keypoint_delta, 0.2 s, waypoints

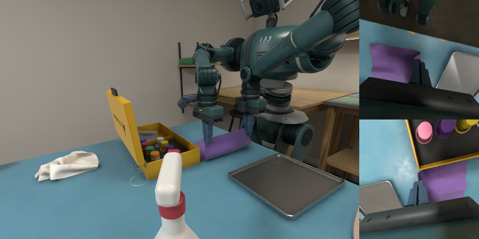R 81 253 590, 0 100 -1, -46 0 89, 2. L 250 257 676, -1 100 -1, 46 -1 -89, 2. Base. Camera 338, -2 29 96, 100 6 0

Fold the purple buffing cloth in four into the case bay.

R494497510502499497506501489 L494497511507499489502501497
